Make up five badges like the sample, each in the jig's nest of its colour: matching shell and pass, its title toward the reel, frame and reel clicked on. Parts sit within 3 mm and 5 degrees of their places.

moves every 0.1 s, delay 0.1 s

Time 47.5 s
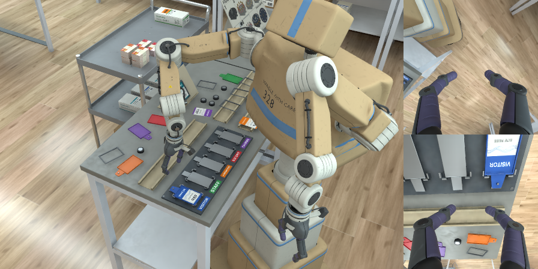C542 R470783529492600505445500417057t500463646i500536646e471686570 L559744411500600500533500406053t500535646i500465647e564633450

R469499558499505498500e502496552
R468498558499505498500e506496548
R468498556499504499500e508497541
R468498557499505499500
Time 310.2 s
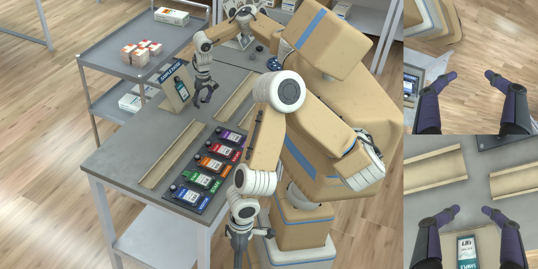C542 R500783628500600499430499429041t500471646i500529646e546685629 L523744402500600500491500400053t500535646i500465647e543633435

R503504554501504500500
R502507546502504501500
R502512531
R501513515501501500500
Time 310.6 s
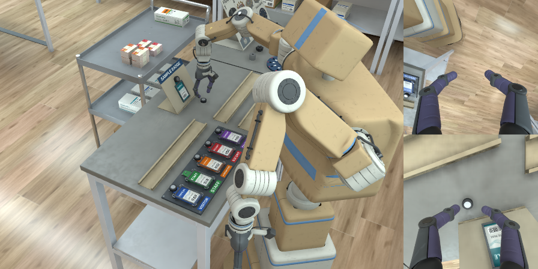C542 R501787649500600499426500433041t500471646i500529646e544686628 L522744402500600500491500400053t500535646i500465647e543633435

R501508504
hold
hold
hold
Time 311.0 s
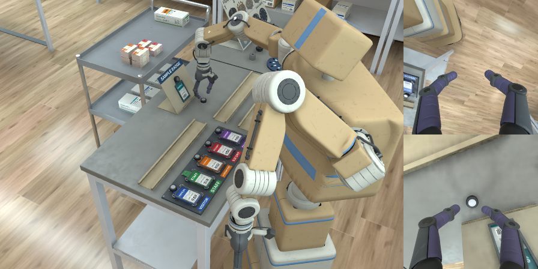C542 R501790652500600500425500433041t500471646i500529646e540690626 L523744402500600500491500400053t500535646i500465647e543633435

hold
hold
R502498497
hold
hold
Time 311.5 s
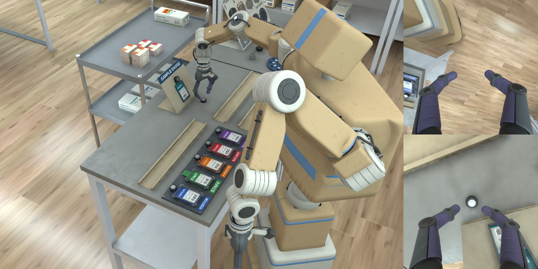C542 R501790651500600500425500433041t500471646i500529646e541689626 L522744402500600500491500400053t500535646i500465647e543633435

hold
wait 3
R501502498
R501507497
R501511497
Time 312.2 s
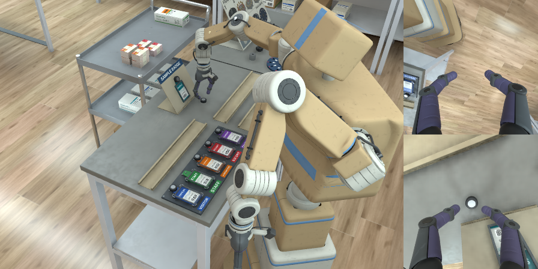C542 R501791651500600500425500433041t500471646i500529646e541690626 L523744402500600500491500400053t500535646i500465647e543633435

R501511498500501501500
R501510499
R501507498
R502504498
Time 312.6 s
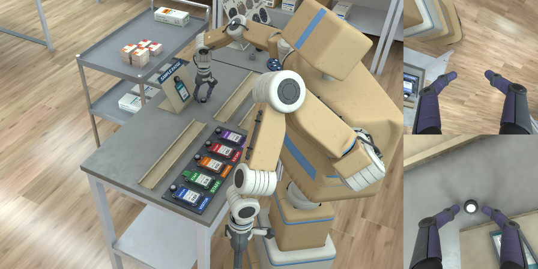C542 R501796651500600500425500434041t500471646i500529646e539693624 L523744402500600500491500400053t500535646i500465647e543633435

hold
hold
hold
Rt500512500i500489500
hold
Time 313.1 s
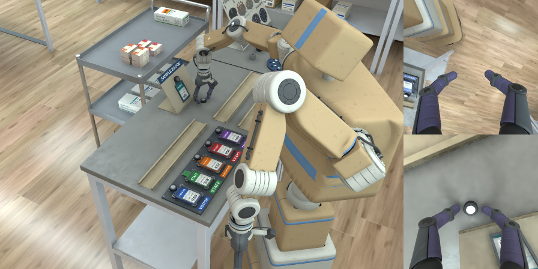C542 R501797650500600500425500434041t500471646i500529646e539694624 L523744402500600500491500400053t500535646i500465647e543633435

Rt500512500i500488500
Rt500503499i500496499
Rt500506497i500491496
Rt500510495i500486494
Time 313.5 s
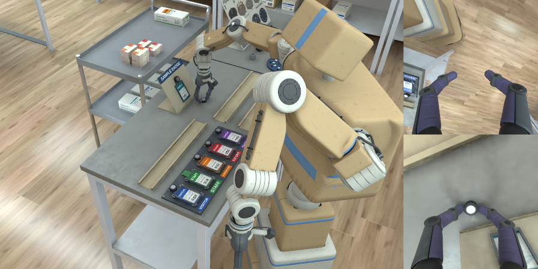C542 R501797651500600500425500434026t500478647i500521647e539694624 L523744402500600500491500400053t500535646i500465647e543633435

hold
Ri500487496
Rt500510497
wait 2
R501495498
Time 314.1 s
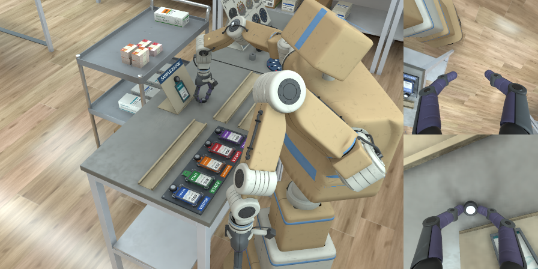C542 R501797651500600500425500434024t500479645i500520646e539694624 L523744402500600500491500400053t500535646i500465647e543633435

R501491498
R501485499
R502481499
R502480499
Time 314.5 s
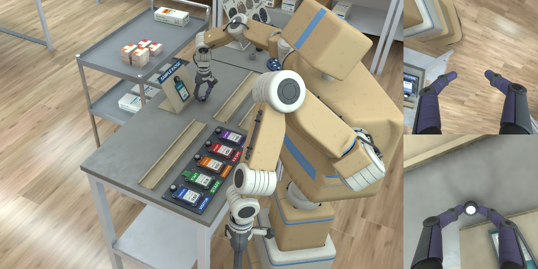C542 R500793650499600500425500434024t500479645i500520646e540692625 L522744402500600500491500400053t500535646i500465647e543633435

R502484499
R502490498
hold
hold
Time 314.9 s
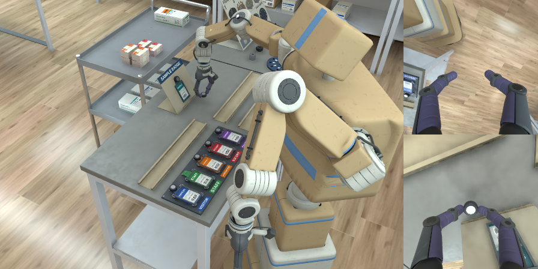C542 R501788650499600500425500434024t500479645i500520646e542689627 L523744402500600500491500400053t500535646i500465647e543633435

hold
R499494490500499500500
R498491479500498500500
R496488463500497500500
R494487451500496500500
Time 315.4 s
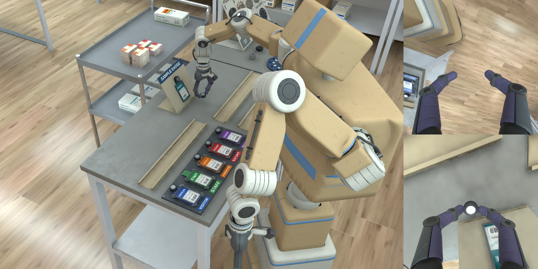C542 R500787646500600500426500433024t500479645i500520646e543687628 L523744402500600500491500400053t500535646i500465647e543633435

R492489442500495500500
R492493436500495499500
R491496434499495499500
R491498434499495500500
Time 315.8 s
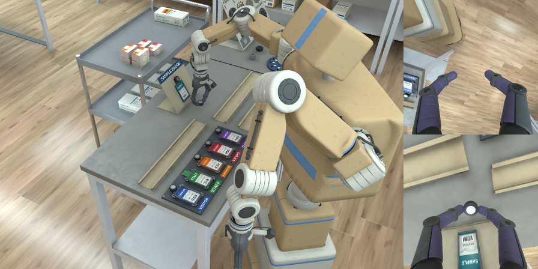C542 R497783624500600501430500428024t500479645i500520646e543685628 L523744402500600500491500400053t500535646i500465647e543633435

R492498435499495500500
R492498436499495500500e469500478
R491498434499494500500e464501472
R491498434500494500500e462502466
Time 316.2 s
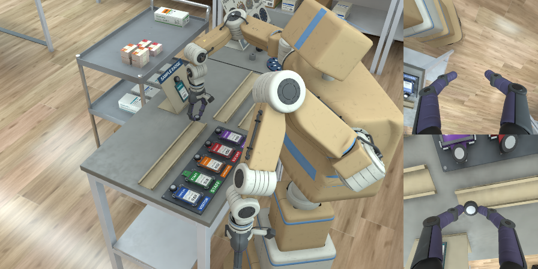C542 R493783597500600500435500424024t500479645i500520646e533686621 L523744402500600500491500400053t500535646i500465647e543633435

R492499435500495500500e465504463
R491498435499495500500e466504459
R491499434499495500500e467505453
R492498436500495500500
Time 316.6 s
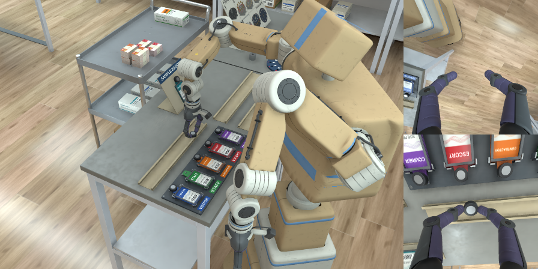C542 R489783570500600500442500419024t500479645i500520646e519687606 L522744402500600500491500400053t500535646i500465647e543633436

R491498433499494500500
R492502435499494500500
R492506442500495500500
R494510450500496501500
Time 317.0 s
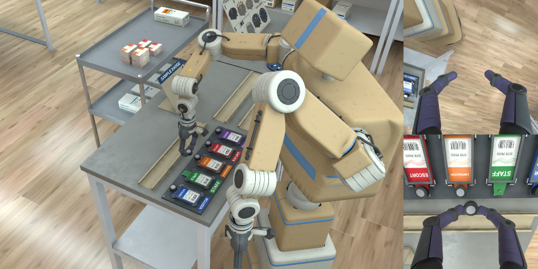C542 R485784543500600500448500414024t500479645i500520646e508689585 L522744402500600500491500400053t500535646i500465647e543633436

R496513465499497501500
R498513482499498501500
R501509495
hold
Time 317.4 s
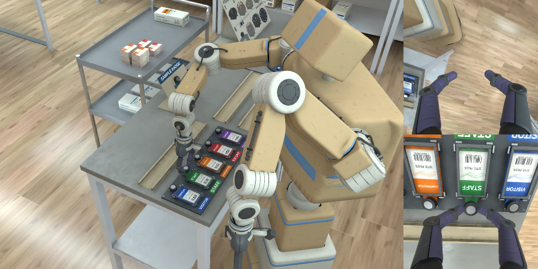C542 R483789528501600500452500412024t500479645i500520646e506694569 L523744402500600500491500400053t500535646i500465647e543633436

R501499501
hold
hold
hold
hold
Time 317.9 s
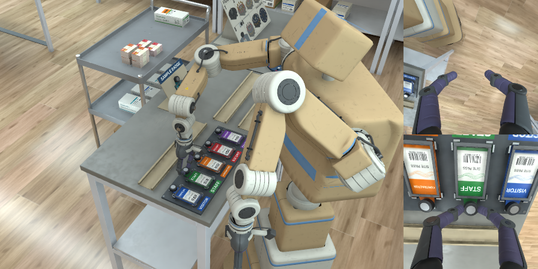C542 R483790528500600500452500412024t500479645i500520646e506695569 L523744402500600500491500400053t500535646i500465647e543633436

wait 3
R501499502
hold
Ri500486495
hold
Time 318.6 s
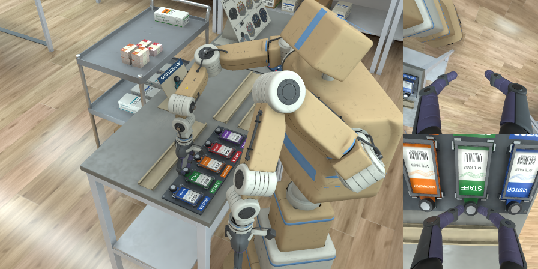C542 R483790528500600500452500412024t500479645i500520646e506695570 L523744402500600500491500400053t500535646i500465647e543633436

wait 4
R502501501
R502504501501500500500
R502505500
R502504500
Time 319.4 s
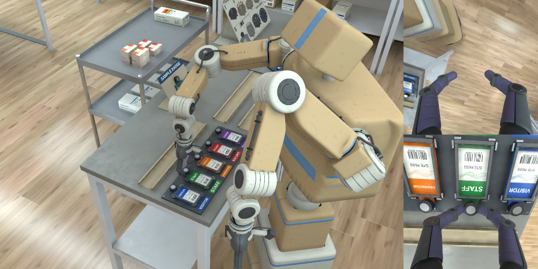C542 R483792528500600500452500412024t500479645i500520646e506696569 L523744402500600500491500400053t500535646i500465647e543633436

hold
hold
R501502500t500512496i500481493
R501505500t500522491i500468484
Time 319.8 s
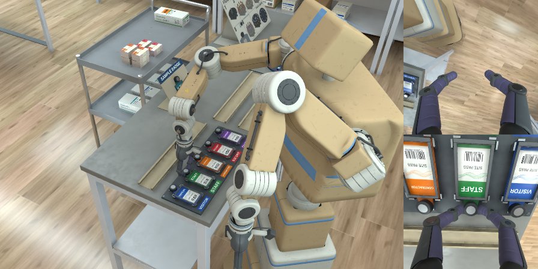C542 R483792528500600500452500412024t500479645i500520646e507696569 L523744402500600500491500400053t500535646i500465647e543633436

R502507501t500531485i500457474
R502507501t500531484
R502503501t500531484
R502498501e499496499
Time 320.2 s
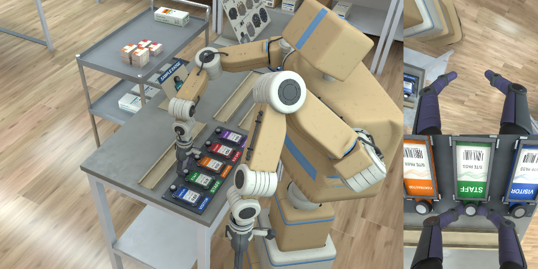C542 R483793528500600501452500412022t500480645i500519645e507697568 L523744402500600500491500400053t500535646i500465647e543633435

R502495501
R502493500
hold
hold
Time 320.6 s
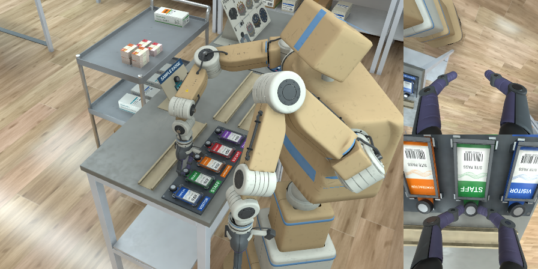C542 R483792528500600501452501412022t500480645i500519645e506695568 L522744402500600500491500400053t500535646i500465647e543633436

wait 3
R502500501t500516494i500476490
R502501501t500501500i500499500
Rt500498500i500502500
Rt500496500i500503500
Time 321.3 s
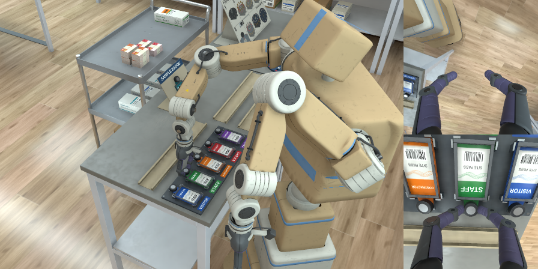C542 R483792528500600501452500412024t500480645i500521646e506695568 L523744402500600500491500400053t500535646i500465647e543633436

Rt500489500i500509500
R501498500t500478500i500522500
R501496500
R501491500t500489500i500512500
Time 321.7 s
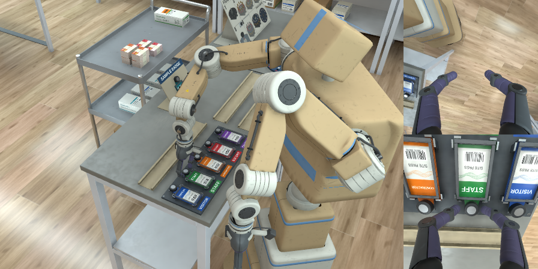C542 R484792528500600501452501412047t500467646i500531646e506695568 L523744402500600500491500400053t500535646i500465647e543633436

R501482501
R502472503
R506462510
R510455518e501463522
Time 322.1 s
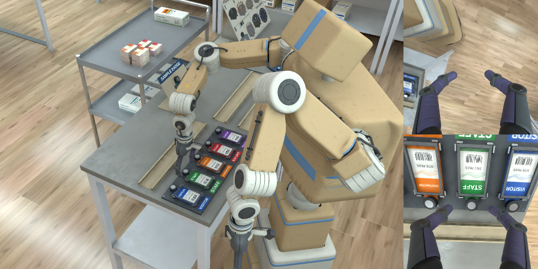C542 R484786529500600500452500412070t500457646i500543646e506691571 L523744402500600500491500400053t500535646i500465647e543633436

R512451523e504454524
R513450524e507452522
R513454523e510460520
R511457521e512463518
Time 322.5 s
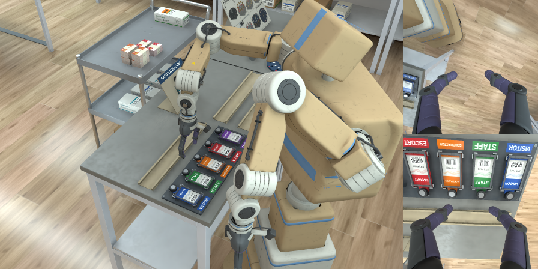C542 R487767537499600500453500412070t500456646i500543646e507675581 L523744402500600500491500400053t500535646i500465647e543633436

R509468515e511471512
R506476510e508478507
R504488505
hold
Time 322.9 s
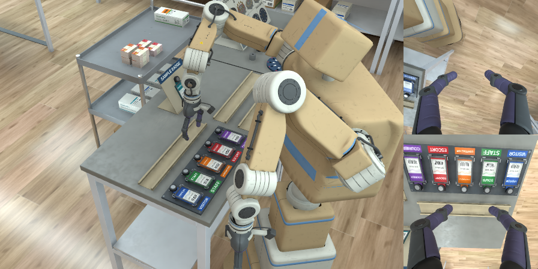C542 R491754544499600500452500412070t500456646i500543646e512662588 L523744402500600500491500400053t500535646i500465647e543633436

hold
hold
hold
hold
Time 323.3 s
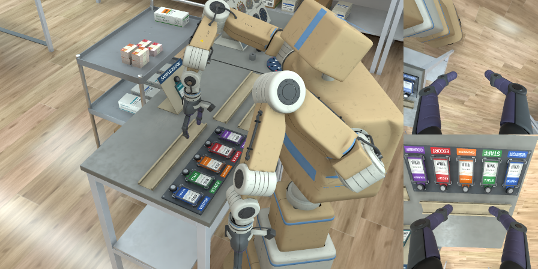C542 R491753544500600501452501412070t500456646i500543646e512661588 L523744402500600500491500400053t500535646i500465647e543633436

hold
R501499499
hold
hold
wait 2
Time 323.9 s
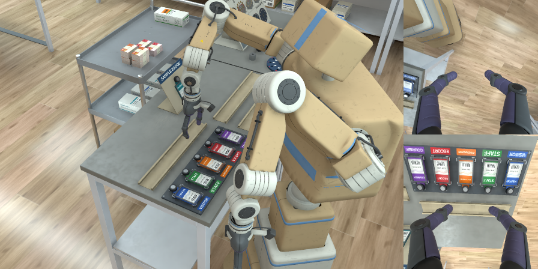C542 R491753544500600501452501412070t500456646i500543646e512661588 L523744402500600500491500400053t500535646i500465647e543633436

hold
hold
hold
hold
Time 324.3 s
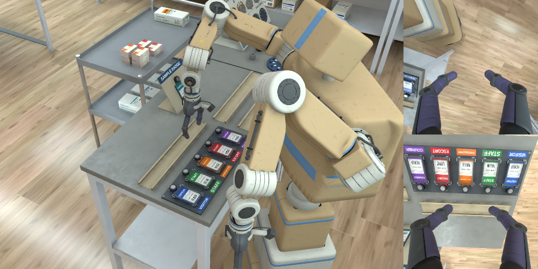C542 R491753544500600501452501412070t500456646i500543646e512661588 L523744402500600500491500400053t500535646i500465647e543633436

hold
hold
hold
hold
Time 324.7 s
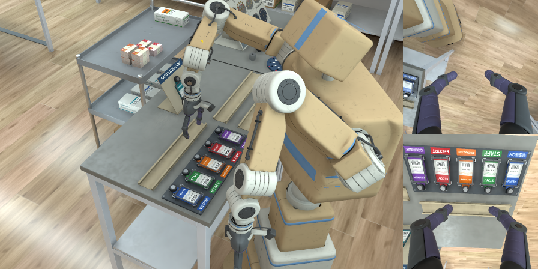C542 R491753544500600501452501412070t500456646i500543646e512661588 L523744402500600500491500400053t500535646i500465647e543633436

done
